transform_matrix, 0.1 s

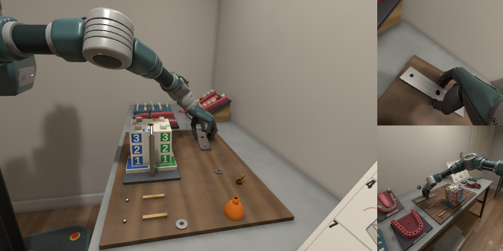R 700 -127 847, 2 -1 -100, 96 -29 2, 34, tips 15 21 124, 23 70 125, 6 71 125, -10 40 63, -21 39 57. Camera 378 -785 1151, 34 88 -34, 94 -35 5
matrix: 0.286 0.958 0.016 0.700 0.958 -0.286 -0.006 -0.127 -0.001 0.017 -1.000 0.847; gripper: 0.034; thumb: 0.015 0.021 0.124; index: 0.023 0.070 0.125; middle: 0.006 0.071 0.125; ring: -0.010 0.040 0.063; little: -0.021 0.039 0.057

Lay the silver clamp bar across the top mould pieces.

matrix: 0.286 0.958 0.017 0.698 0.958 -0.286 -0.006 -0.127 -0.001 0.018 -1.000 0.862; gripper: 0.019; thumb: 0.018 0.052 0.115; index: 0.022 0.054 0.121; middle: 0.005 0.056 0.120; ring: -0.010 0.040 0.061; little: -0.020 0.040 0.055
